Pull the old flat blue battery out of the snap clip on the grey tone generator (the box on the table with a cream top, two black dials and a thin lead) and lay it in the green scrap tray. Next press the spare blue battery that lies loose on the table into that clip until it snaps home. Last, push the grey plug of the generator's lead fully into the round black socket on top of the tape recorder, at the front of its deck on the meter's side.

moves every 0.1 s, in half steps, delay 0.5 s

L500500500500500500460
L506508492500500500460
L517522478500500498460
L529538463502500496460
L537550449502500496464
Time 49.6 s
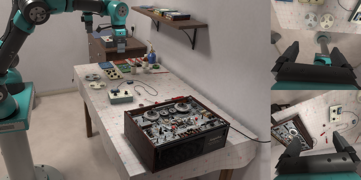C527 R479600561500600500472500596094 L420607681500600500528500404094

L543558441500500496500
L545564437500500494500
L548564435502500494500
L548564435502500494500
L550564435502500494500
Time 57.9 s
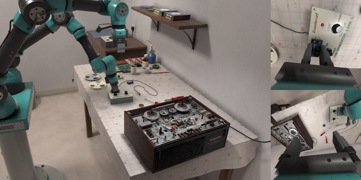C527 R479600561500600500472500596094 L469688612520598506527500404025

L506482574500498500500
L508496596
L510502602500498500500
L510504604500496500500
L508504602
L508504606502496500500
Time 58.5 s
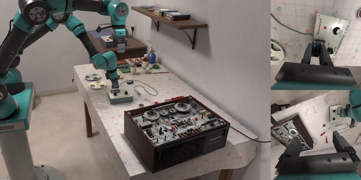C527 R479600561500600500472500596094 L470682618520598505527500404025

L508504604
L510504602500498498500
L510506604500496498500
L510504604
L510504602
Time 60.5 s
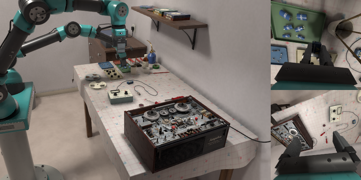C527 R479600561500600500472500596094 L480686725520598507537500407025

hold
L506520504500498500500
L512542506
L514556506500498500500
L512550506
L506540504500498500500
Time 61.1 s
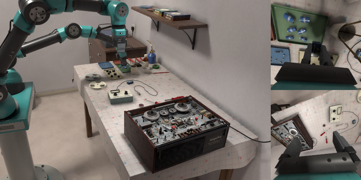C527 R479600561500600500472500596094 L480686727519598508537500407025

L502528500500498500510
L502514500500500500507
hold
hold
hold
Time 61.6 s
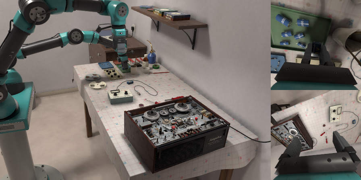C527 R479600561500600500472500596094 L483696728519598508538500408025

hold
hold
hold
L500480500
L500460496
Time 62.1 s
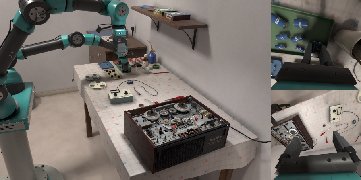C527 R479600561500600500472500596094 L483700728519598508539500408026

L500444480500498500500
L499442458500496502500
L502452432498494502500
L502472412498492504500
L504484404498490504500
L508488404498490504500
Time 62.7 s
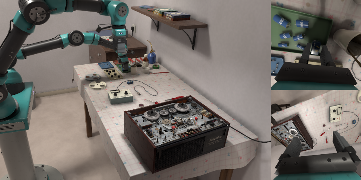C527 R479600561500600500472500596094 L483696728519598508539500408032

L514494406498492504500
L520498404498492502503
L526506405498490502500
L530510409498490504500
L532514419500492504500
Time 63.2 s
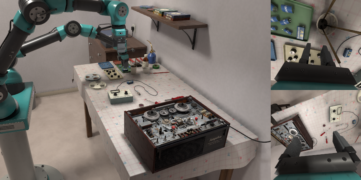C527 R479600561500600500472500596094 L483685709517598508544500410032

L530512431500494502500
L523512447500494502500
L517508464
L508506484
hold
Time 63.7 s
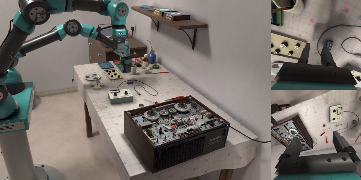C527 R479600561500600500472500596094 L489686683513599508552500415035

hold
hold
hold
L500518500
L498538498498498500500
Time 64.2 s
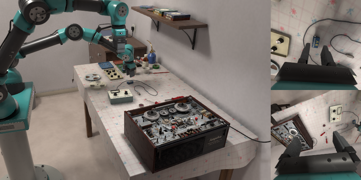C527 R479600561500600500472500596094 L494688671511599509556501417035

L498550498
L498550500
L500542500
L500530500
L500514500500500498500
hold
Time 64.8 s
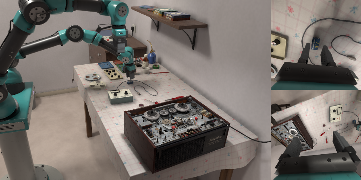C527 R479600561500600500472500596094 L494693671511599508556500417035

hold
hold
L500498500500500500465
hold
hold
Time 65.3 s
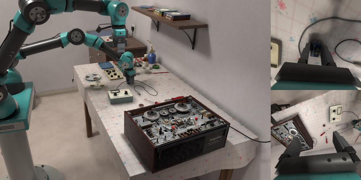C527 R479600561500600500472500596094 L494702671512599508556500417035

hold
L500498500
L500478500
L500454498
L500428496
L496414488500502500500
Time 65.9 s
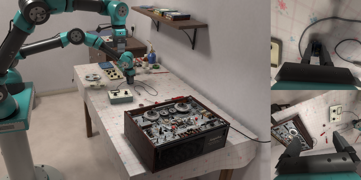C527 R479600561500600500472500596094 L494701671512599508557500417025

L485416464500506500500
L473432437500510502500
L466460419500512502500
L462484407500514500500
L458496401500516500500
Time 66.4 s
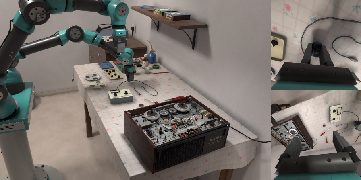C527 R479600561500600500472500596094 L494692670512599508556500417025

L458498403498516500500
L460496401498516500500
L460496403500516500500
L460498401500516502500
L460500405500514502500
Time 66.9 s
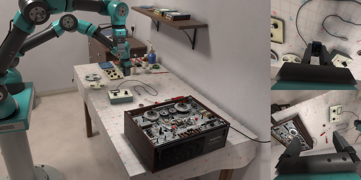C527 R479600561500600500472500596094 L487678653513599507548500412025

L464514415500514500500
L472530433500512500500
L485538462
L496536486
L500522500498500500500
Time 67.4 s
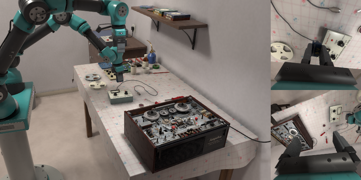C527 R479600561500600500472500596094 L475677626513599505535500406025

hold
L500500500
hold
hold
hold
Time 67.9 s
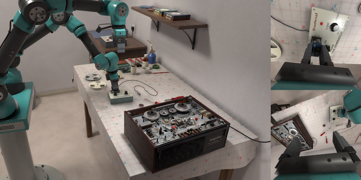C527 R479600561500600500472500596094 L469684612513599504527500404025

L498506502
L498514502
L500516502
L500514500
L500508500
L500502500502498498500
hold
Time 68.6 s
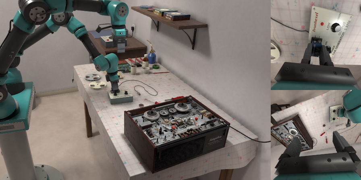C527 R479600561500600500472500596094 L469686612513599503527500404025

L500500500500500500500
hold
hold
L500506500
L500512500
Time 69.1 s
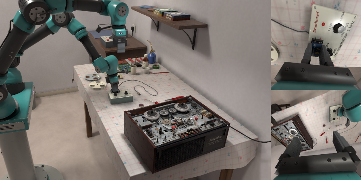C527 R479600561500600500472500596094 L469688612514599504528500404025

L498518500
L498522502
L498524502
hold
hold
L500512502
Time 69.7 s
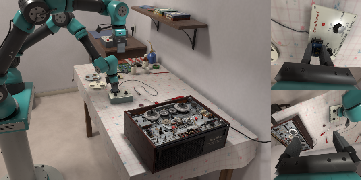C527 R478600561500600500472500596094 L469689612514599504528500404025

L500502500500500500511
L500498500
hold
hold
L500496500
L500478500
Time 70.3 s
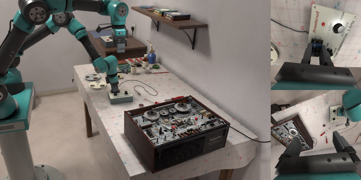C527 R479600561500600500472500596094 L469689612514599504528500404025

L504458502500496500500
L516452506496482502500
L532462511490464502500
L546486515486448502500
L554506519486438504500
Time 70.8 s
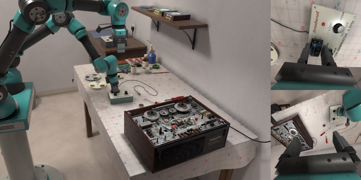C527 R479600561500600500472500596094 L469688612514599504528500404036

L558516521484432504500
L558516521484432504500
L560518521484432504500
L560518519484432504500
L558516521484432502500
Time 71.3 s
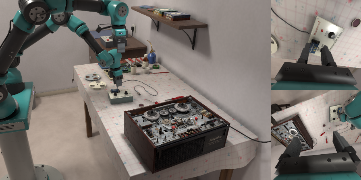C527 R478600561500600500472500596094 L475679614513599501550494414036

L560516521484432502489
L558516521484436502500
L556518521484438502500
L548512515488446502500
L538510513490456502500
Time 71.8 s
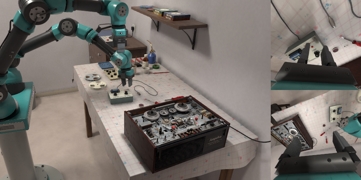C527 R479600561500600500472500596094 L491684619510599493592488462036

L528508511492468502500
L518506506494480500500
L510504502498490500500
L504500502
hold
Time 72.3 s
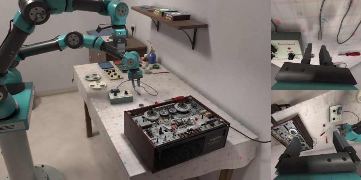C527 R479600561500600500472500596094 L506688625514598486597489521025

hold
hold
L500518498
L500538496
L500548494500498498500
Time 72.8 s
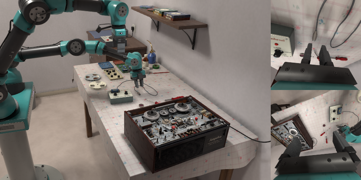C527 R479600561500600500472500596094 L510689626516598484592492539025

L502544496
L500538498
L500528498
L500522500
L500520500
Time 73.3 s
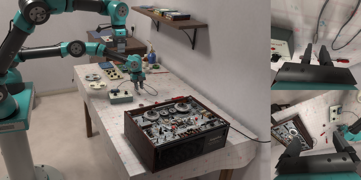C527 R479600561500600500472500596094 L510694626516598484592492539025

L500512500
hold
hold
L500504500
L500500500500500500475
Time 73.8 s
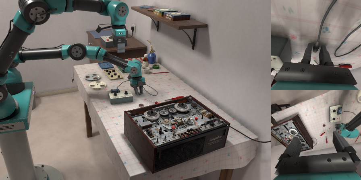C527 R479600561500600500472500596094 L510703625517597484591491539025

hold
hold
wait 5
L500498500500502500500
L494486502502510500500
L484474504502520500500
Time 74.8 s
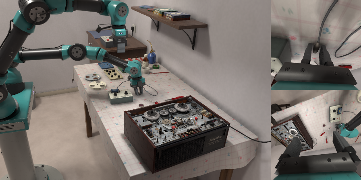C527 R479600561500600500472500596094 L510703625516597485591491539023

L474458505504532502500
L466450507506542502500
L456448511506554502500
L446456513506562502500
L440472513502566502500
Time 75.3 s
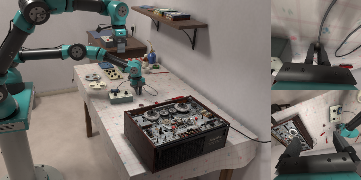C527 R479600561500600500472500596094 L510702625516598485593491536014

L436484513500568502500
L434496514498566504500
L432498516498568504500
L434500516498568504500
L434500516498568504500
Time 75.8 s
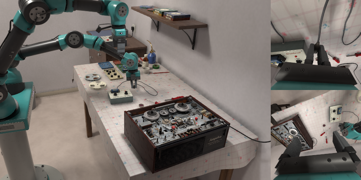C527 R479600561500600500472500596094 L499690628508598484599491494014

L434500516498568504500
L434500516498568502500
L436504515498564502500
L436514517498558504500
L440528517500548502500
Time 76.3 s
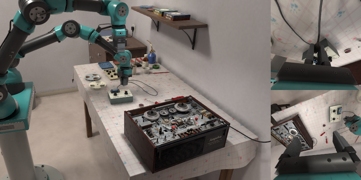C527 R479600561500600500472500596094 L481688632495598482576492436014

L448540513500532502500
L458546509500516502500
L468546507
L478540505
L484532506500500500510
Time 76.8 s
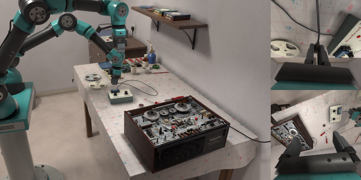C527 R479600561500600500472500596094 L463689636483598487526492404014

L490518504500500500505
hold
hold
hold
hold
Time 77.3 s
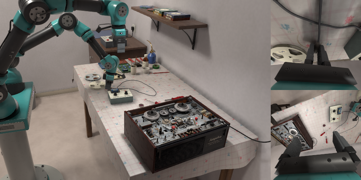C527 R479600561500600500472500596094 L453701639480598490511492401014

hold
hold
hold
R504512486500490500500 L500478500
R509528472500476500500 L498452502
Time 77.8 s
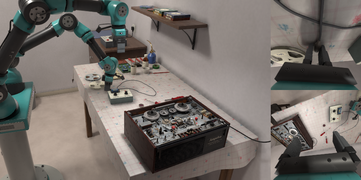C527 R479600561500600500472500596094 L452703640481598490511492401020

R513542454500464500500 L490432518502496496500
R517554444500454500500 L475426537502492494500
R520564432500446500500 L463428555504488494500
R522572424500438500500 L454436567506486492500
R524574421500436500500 L450440573508484490500
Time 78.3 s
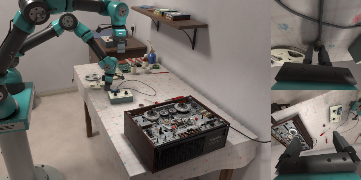C527 R479601560500600500469500595094 L451701640480597490511492401019

R524574421500436500500 L448438577508482490540
R522572424500436498500 L450440575508484492540
R522574422500436498500 L450440573508484490540
R524574421498436500500 L452444569506484490540
R524574421498434500460 L456450565506486492500
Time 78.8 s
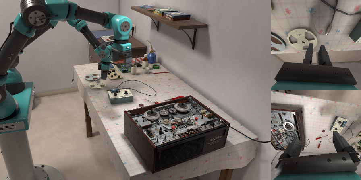C527 R484616544499600500430500572094 L444683651487599491519494402019

R524574423500434498460 L467462549506490494500
R522572424500438498460 L477474533504492496500
R520562434500446500460 L490486516
R517552444500454500460
R513538458500466500460
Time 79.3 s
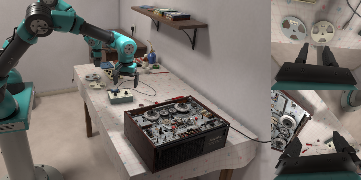C527 R490637522499600500402499520094 L431667671497600497533498406048

R509524474498476498468
R504512488
R500504496500496500500
R500500500
hold
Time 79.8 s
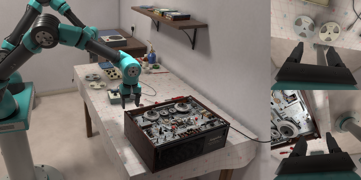C527 R495655503500600500406500466054 L426660679501600500539500408070

hold
R496518506500502500497
R492536512
R492542510
R496536504
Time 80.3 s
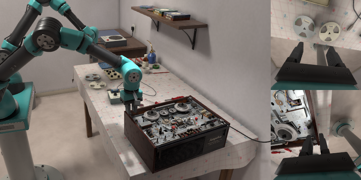C527 R497658500500600500410500456022 L426660679500600500539500408070

R498532500
R500526500
R500516500
hold
hold
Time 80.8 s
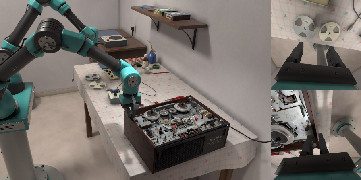C527 R495665501500600500410500456019 L426660679500600500539500408070

R500500500500500500481
hold
hold
hold
hold
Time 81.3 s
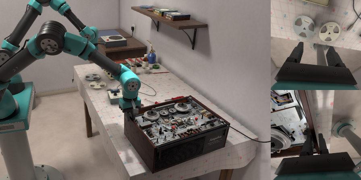C527 R495670501500600500410500456019 L426660679500600500539500408070

hold
R492496502
R484492502
R478490503500502500500
R470486503
R466486503
R464488501
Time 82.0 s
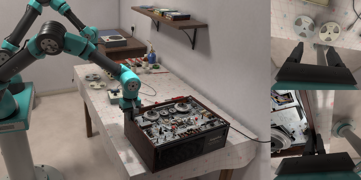C527 R495670501500600500410500456009 L426660679500600500539500408070

R462492501 L498500502
R462492499
R460494499
R460496497
R458496497
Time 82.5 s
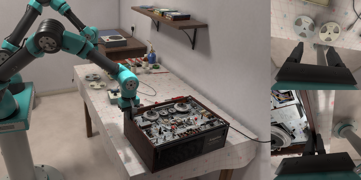C527 R494669502503600500410503456009 L426660679500600500539500408070

R456498495 L498498498
R456498495
R454498495
R452498497
R450500497
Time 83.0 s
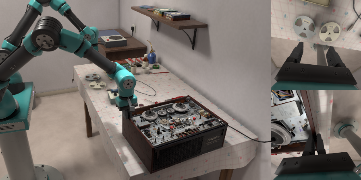C527 R492668503504600500411504455009 L426661679500600500539500408070

R498498500500500500500
R500498500
hold
R500498496 L500500500
hold
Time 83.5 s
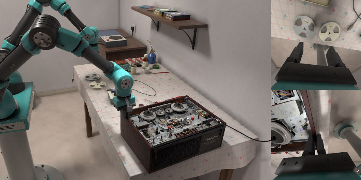C527 R489668503506600500411505455010 L426660679500600500539500408070

R500500500500500500500
hold
L500500500
hold
hold
R500500502500500498510
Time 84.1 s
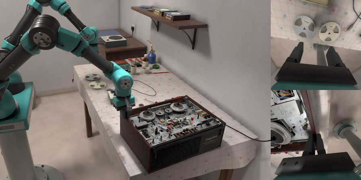C527 R489668503505600500411505455009 L426660678500600500539500408070

R500500502500500498507
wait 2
R500504502500500502500
R500510500500500508500
R500516500500500510500
R500518500500502510500
